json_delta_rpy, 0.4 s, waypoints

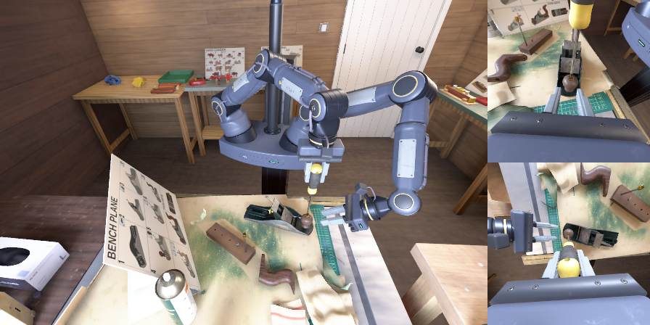R 434 242 233, 0 0 -100, 26 -96 0, 32. L 438 297 80, 0 -82 -57, -100 0 0, 30. Base. Camera 971 238 670, -75 -30 -59, -34 94 -5

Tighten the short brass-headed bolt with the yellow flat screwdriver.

{"right": {"position": {"x": 1.5, "y": 1.0, "z": 1.0}, "rotation": {"roll": 0.1, "pitch": 0.2, "yaw": 53.4}, "grip": 0.00}, "left": {"position": {"x": 0.1, "y": -0.1, "z": 0.0}}}
